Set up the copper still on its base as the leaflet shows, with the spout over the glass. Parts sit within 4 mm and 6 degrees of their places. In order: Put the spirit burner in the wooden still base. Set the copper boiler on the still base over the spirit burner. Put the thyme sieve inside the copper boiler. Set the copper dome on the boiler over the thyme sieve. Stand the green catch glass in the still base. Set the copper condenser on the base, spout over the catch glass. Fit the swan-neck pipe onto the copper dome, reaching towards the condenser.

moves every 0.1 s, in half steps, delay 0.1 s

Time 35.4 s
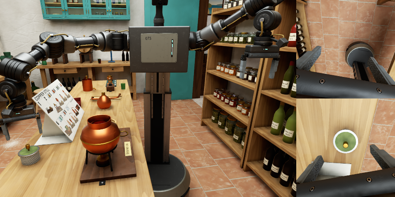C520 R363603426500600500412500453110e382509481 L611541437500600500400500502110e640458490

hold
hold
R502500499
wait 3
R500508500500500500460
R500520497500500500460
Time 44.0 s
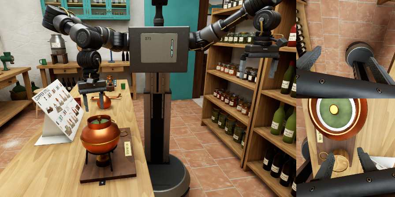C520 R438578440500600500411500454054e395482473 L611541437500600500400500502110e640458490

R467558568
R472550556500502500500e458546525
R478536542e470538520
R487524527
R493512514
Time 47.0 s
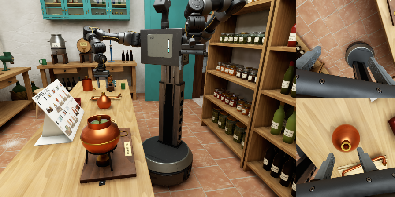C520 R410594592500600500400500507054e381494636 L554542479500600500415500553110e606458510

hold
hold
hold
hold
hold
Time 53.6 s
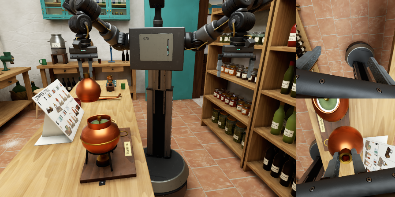C520 R432543446500600500405500468027e407461509 L593542443500600500401500516110e628458493

B542500542
B534500536
B524500526
L498496507 B513499516
R497496508 L495496504
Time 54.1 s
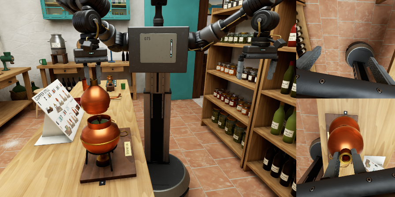C520 R449543417500600500410500456027e417461472 L608542434500600500400500504110e638458488

hold
hold
hold
hold
hold
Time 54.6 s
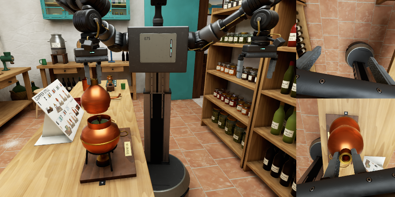C520 R448542418500600500410500456027e417461471 L608541435500600500400500503110e638458488

L501500502
hold
hold
hold
R504508499 B500500500
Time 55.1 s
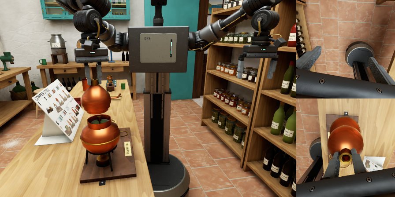C520 R449542418500600500410500455027e417461471 L608541435500600500400500503110e638458488

R507520499
R506536500
R504542502
R501538502
R500528500
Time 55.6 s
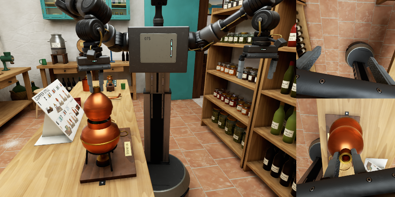C520 R450551418500600500411500455027e417465469 L608541435500600500400500503110e638458488

R500522500
R501518502
R501508502
hold
hold
R501502502501500502540
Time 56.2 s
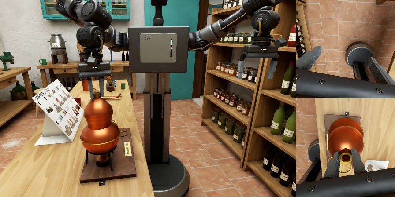C520 R450555418500600500410500456027e416469467 L608541435500600500400500503110e638458488

R501502502501500502540
R500502503500500500540
R498502501500500500540
R500500500500500500528
R500500500
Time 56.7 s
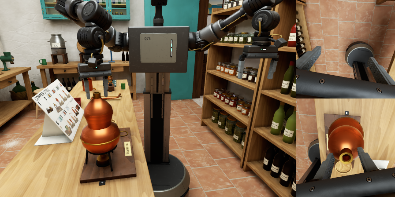C520 R450555418500600500410499456062e416469467 L608541435500600500400500503110e638458488

hold
hold
R500494500
R500484500
R498468501
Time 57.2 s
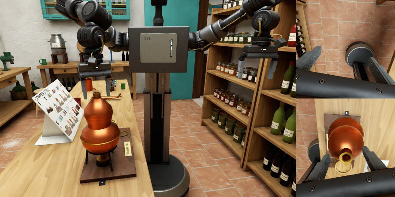C520 R450555418500600500410500456076e416469467 L608541435500600500400500503110e638458488

R498448504
R490456522500502500500
R476488552500504500500
R462528575500506500500
R459552581502506499500e424520531
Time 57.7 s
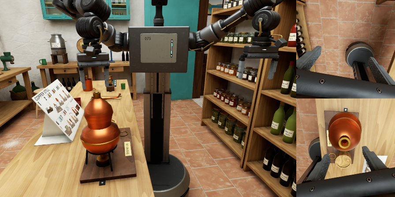C520 R447548425499600500410499457076e412464472 L609542435500600500400500503110e638458488

R460568576502506499500
R465576573503506500500
R469576569501506502500
R471576567500506500500
R468578570500506500500
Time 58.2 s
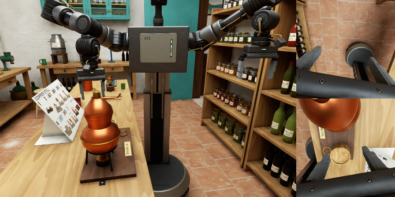C520 R437566445499600500407499462076e394473478 L608541435500600500400500503110e638458488

R465580570500506500500
R465580570502506499500e456550522
R468578567502506499500e459560522
R469578569500506500500e453574528
R468578567500506500500
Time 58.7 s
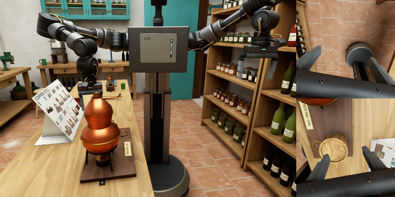C520 R429588463500600501405500468076e382487484 L608541435500600500400500503110e638458488

R471572562500504500500
R475560553500504500500e471564530
R481544540
R487528525500502500500
R495514512
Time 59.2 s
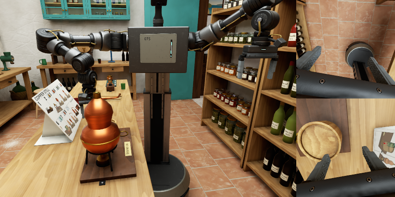C520 R422604477500600500404500471076e372504492 L608541435500600500400500503110e638458488

R498506507
hold
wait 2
B499500499
B494500498
B487500496
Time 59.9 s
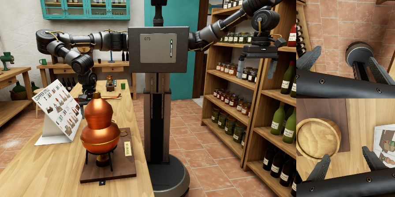C520 R422605478500600501404500472076e371506493 L608541435500600500400500503110e638458488

R500498503 B481500493
B474500489
B468500487
B462501485
B457501483
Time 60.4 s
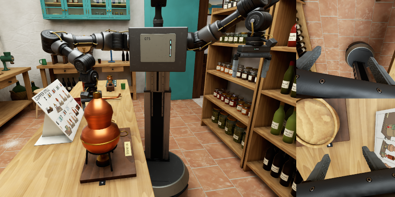C520 R420605492500600501403500474076e370506508 L606542444500600500400500506110e637458497

B452501483
B446501482
B442501480
L500498503 B438501479
B436502478
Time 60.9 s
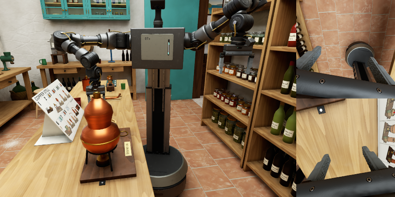C520 R417605526500600501402500481076e368506546 L599542465500600500401500513110e633458515

B433502476
B431502477
B429502477
B427502475
B427502476
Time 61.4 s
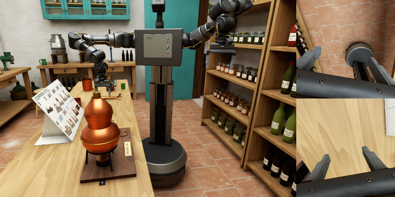C520 R416605572500600501401500490076e370506596 L592542495500600500402500522110e631458542

B427502476
R500500500 B428502476
B429502476
B432502477
B435501478
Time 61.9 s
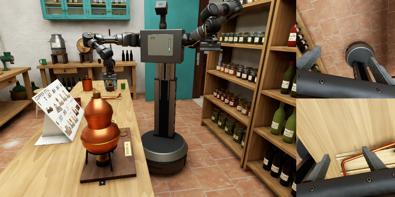C520 R421605621500600501400500499076e377506649 L588541527500600500405500531110e632458570

B438501480
B442501480
B445501480
L500500500 B451501483
B455501484
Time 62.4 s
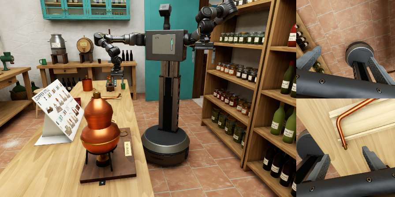C520 R429605661500600501400500507076e387506693 L588541555500600500408500538110e635458594

B462501487
B467501489
B474501492
L500502497 B480500495
B486500497
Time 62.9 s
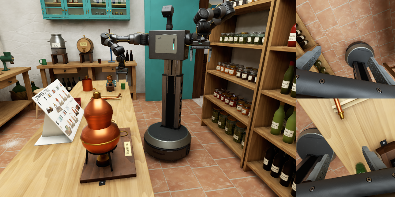C520 R435605686500600500401500513076e395506720 L588541572500600500410500543110e637458608

B492500497
B498500492
B500500480
L495500497 B501500462
R497502503 B500500447
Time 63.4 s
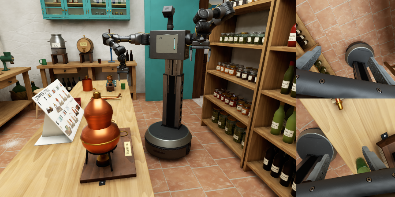C520 R436605692500600501401500515076e396506727 L587541574500600500411500545110e636458609

B500500440
L497498505 B500500441
B500500449
L503502497 B500500465
B500500483
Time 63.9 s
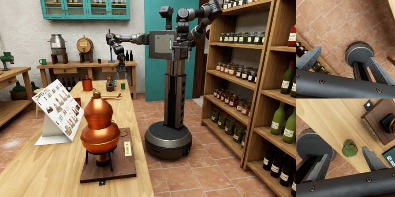C520 R430605718500600501406500535076e399506760 L553541572500600500422500563110e609458595

R502498496 L507502496
hold
hold
L498498501
hold
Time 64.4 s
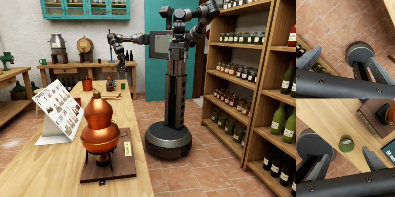C520 R430605721500600501407500538076e400506765 L549542571500600500424500565110e605458594

hold
hold
hold
R500506500
R500516503
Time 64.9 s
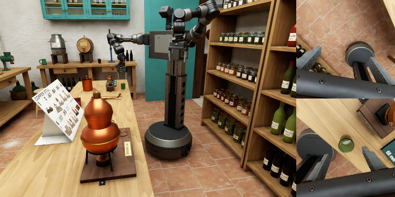C520 R430605721500600501407500538076e400506764 L549541571500600500424500565110e605458594

R498532504
R498544504
R500556503
R501562502497500500500e504552505
R500554503e505548509
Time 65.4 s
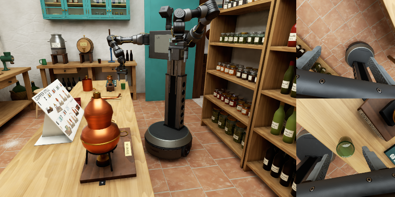C520 R430614722500600501407500538076e400512764 L549541571500600500424500565110e605458594

R498542501e504534505
R500528500
R502520499
hold
R500502500
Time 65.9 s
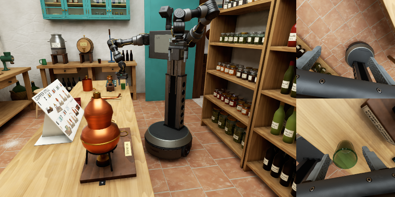C520 R430625722500600500407500538076e401520764 L549541571500600500424500565110e605458594

hold
hold
R500500500500500500468
hold
hold
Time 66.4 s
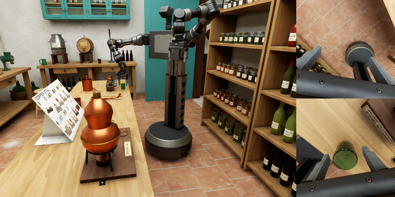C520 R429625722500600500407500538076e401520764 L549541571500600500424500565110e605458594

hold
hold
hold
R500494500
R500484500
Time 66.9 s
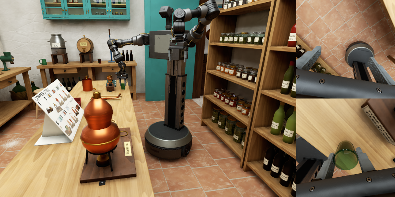C520 R430625722500600500407500538049e401520764 L549541571500600500424500565110e605458594

R499468496500502500500
R498448489500506500500
R495442473501516502500
R492450451501528502500
R489462435500534500500
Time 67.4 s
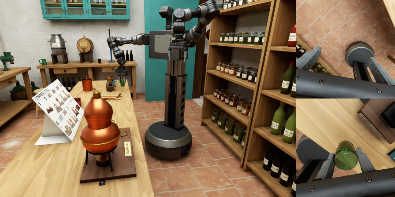C520 R429614718500600500411500545049e400515763 L549541571500600500424500565110e605458594

R487468430500536500500
R487470432500538500500
R488470434500538500500e503476445
R488468434500538500500e504476446
R487470432500536500500e507476447
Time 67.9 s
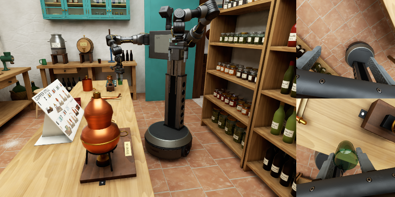C520 R425606700500600500431500573049e400509749 L549541571500600500424500565110e605458594

R487472432500536500500
R488474431498538501500
R489478433498538501500
R488482434500538500500
R487484432500538500500
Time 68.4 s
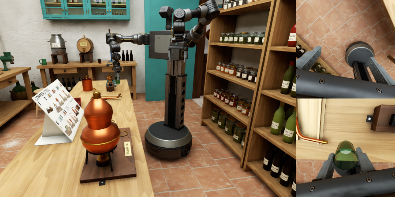C520 R422599682500600500461500592049e403505735 L549541571500600500424500565110e605458594

R487488432500536500500
R487490432498538501500e524482439
R487492432498538501500e524480442
R487492432498538501500e527492442
R488496434500538500500
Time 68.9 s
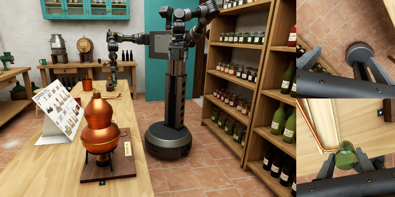C520 R418596664500600500494500600049e408502720 L549541571500600500424500565110e605458594

R488496434500538500500
R488494434498536501500
R489494438498534501500
R490496448500528500500
R491496462500522500500
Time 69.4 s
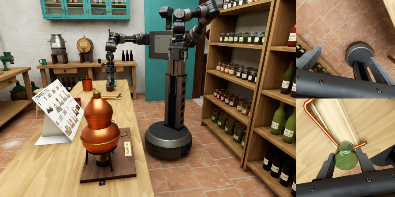C520 R415595647500600500527500596049e416504705 L549541571500600500424500565110e605458594

R495498475498514501500
R497498487498508501500
hold
hold
hold
B502500502
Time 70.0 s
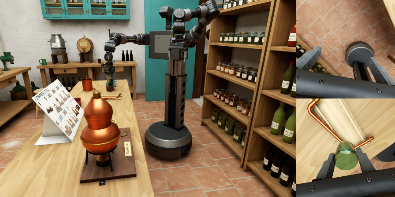C520 R414595642499600500536501593049e420505699 L549541571500600500424500565110e605458594

B508500508
B517500516
B526501525
R499504493 L499504493 B535501532
B543501538
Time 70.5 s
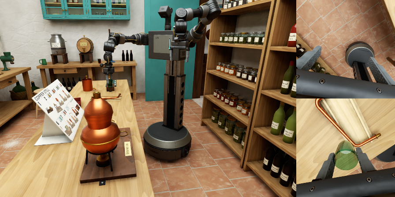C520 R414594631499600499532501595049e418505688 L552541567500600500421500561110e607458591

B549502544
R500500497 B555503552
L503500500 B560503556
B563503557
B564504559
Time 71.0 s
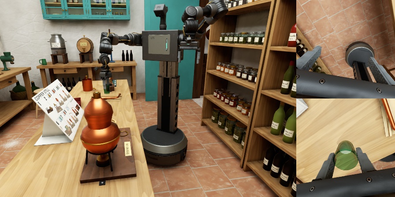C520 R418595584499600499515501599049e412505641 L565541546500600500411500546110e615458580

B566504562
L503500500 B566504561
B564504558
B562504557
B558503553
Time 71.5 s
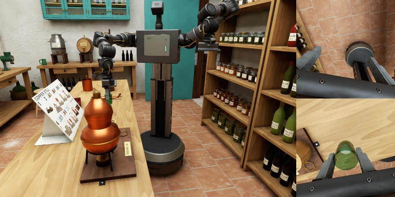C520 R435595526500600499491500600049e416505581 L588541523500600500403500525110e629458569

B552503547
R500498503 B546502542
B539502536
L498498504 B531501528
B523501520
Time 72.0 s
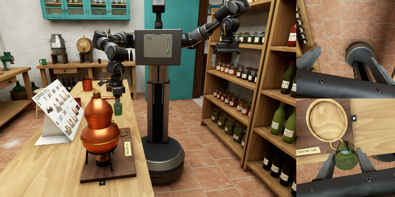C520 R458595485500600500474500597049e429505536 L608542509500600500400500507110e640458562

R497496505 B513501512
R494496505 L495496504 B505501506
hold
R498496504
hold
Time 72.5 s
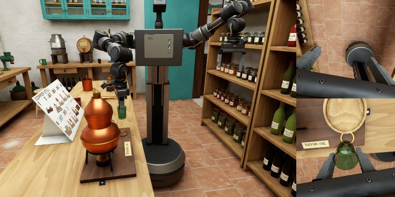C520 R463595477500600499470500595049e432505526 L612541506500600500400500503110e642458559

hold
hold
hold
hold
hold
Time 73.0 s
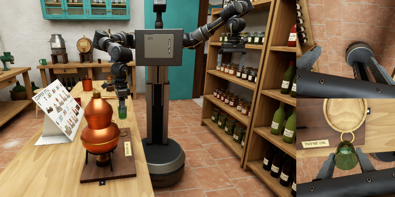C520 R463595477500600499470500595049e432505526 L613542507500600500400500503110e643458560

hold
R500502500 B500500500
R500510500
R498520501
R498542504
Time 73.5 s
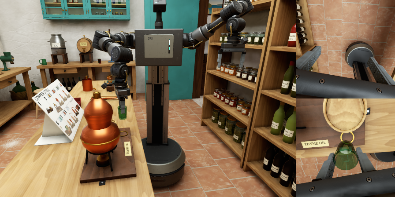C520 R463596477500600499470500595049e433506526 L613541507500600500400500503110e643458560

R497562505
R495578507
R497580505
R498566504
R500548503
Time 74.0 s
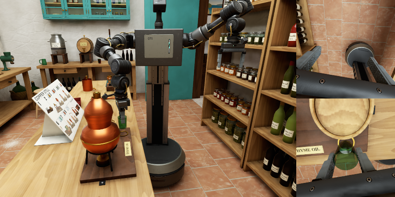C520 R463612478500600500470500595049e434517526 L613541507500600500400500503110e643458560

R500532500
R500520500500500500500
R500510500
hold
hold
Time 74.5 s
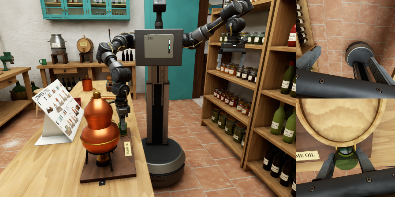C520 R462621478500600500470500595049e436523526 L613541507500600500400500503110e643458560

R498502501500500500518
hold
hold
hold
R500500500
hold
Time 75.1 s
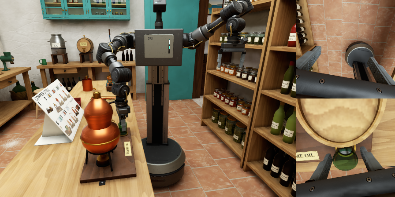C520 R462621478500600499470500595067e436523526 L613541507500600500400500503110e643458560

R501494502
R500484500
R500464500
R498444501
R493426514500506500500
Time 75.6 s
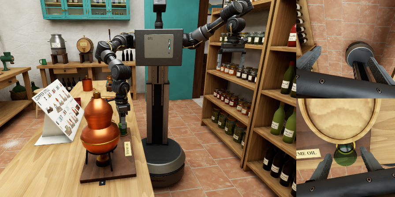C520 R462616478500600499470501595067e435520526 L613541507500600500400500503110e643458560

R483416536502516499500e440438512
R473424552502522499500e429434519
R470444557502524499500e433450523
R475464551500522500500e445468521
R482478534500516500500e468474515
